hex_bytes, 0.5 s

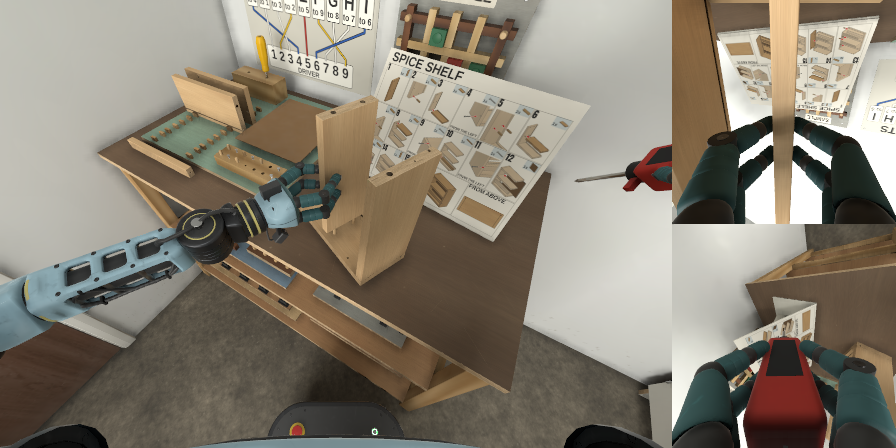R 401 198 236, 0 76 64, -64 49 -59, 29, tips 19 -22 129, 19 24 130, -19 26 130, -19 -25 130. L -11 338 358, 84 0 54, -54 0 84, 10, tips 18 13 130, 19 -13 131, -19 -13 131, -19 13 131. Base. Head 0 52. Camera 517, 0 79 62, 100 0 0

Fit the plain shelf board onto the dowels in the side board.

800800800800800800DEC8008008008008008008008008008008008008B37FD81581C7E8807FEE80280280D8008008008007FF7F3800800800800800800800800
